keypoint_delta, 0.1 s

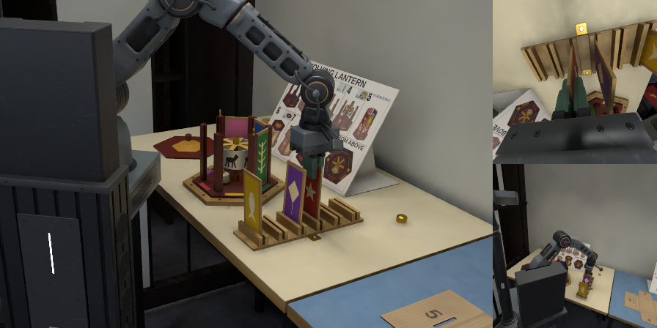R 159 512 1248, 1 100 1, -87 1 -50, 3. Base. Camera 1449, 1 37 93, 100 -2 0

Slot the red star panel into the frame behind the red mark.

R500496500496499498504499502 B500500500
